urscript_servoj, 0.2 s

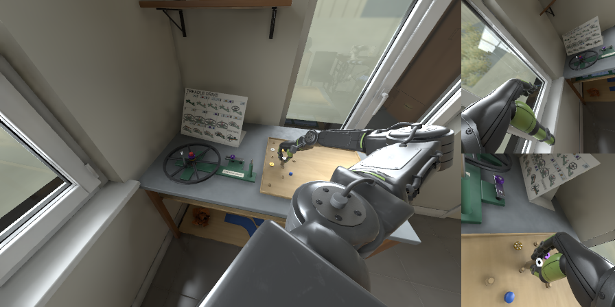R joints 83 110 -116 84 114 -23 -28, 258 -682 53, -1 -3 -100, 96 -27 0, 10, tips 16 33 124, 24 56 125, 6 61 126, -10 40 59, -21 40 54. L joints 115 84 -30 130 -54 102 -142, 204 269 500, 24 -11 -97, -86 43 -26, 96, tips 15 12 123, 21 -106 124, 4 -106 125, -13 -107 122, -28 -104 102. Torso joints 401. Base. Head -48 42. Camera 75 -64 617, 50 -55 -67, -74 -67 0
servoj([1.4519, 1.9232, -2.0227, 1.4598, 1.9969, -0.3986, -0.4911]) # right
rq_move(227) # right
set_thumb([0.016, 0.033, 0.124]) # right
set_index([0.024, 0.056, 0.125]) # right
set_middle([0.006, 0.061, 0.126]) # right
set_ring([-0.010, 0.040, 0.059]) # right
set_little([-0.021, 0.040, 0.054]) # right
servoj([2.0060, 1.4708, -0.5247, 2.2679, -0.9409, 1.7859, -2.4840]) # left
rq_move(0) # left
set_thumb([0.015, 0.012, 0.123]) # left
set_index([0.021, -0.106, 0.124]) # left
set_middle([0.004, -0.106, 0.125]) # left
set_ring([-0.013, -0.107, 0.122]) # left
set_little([-0.028, -0.104, 0.102]) # left
set_torso([0.401])
set_base([0.000, 0.000, 0.0000])
set_head([-0.8364, 0.7338])

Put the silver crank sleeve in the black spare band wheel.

servoj([1.3968, 1.9588, -1.9027, 1.4997, 1.9383, -0.4622, -0.4290]) # right
rq_move(255) # right
set_thumb([0.016, 0.044, 0.121]) # right
set_index([0.023, 0.052, 0.124]) # right
set_middle([0.006, 0.053, 0.123]) # right
set_ring([-0.010, 0.041, 0.057]) # right
set_little([-0.021, 0.041, 0.052]) # right
servoj([2.0057, 1.4722, -0.5246, 2.2678, -0.9404, 1.7854, -2.4852]) # left
set_base([0.000, 0.000, -0.0001])
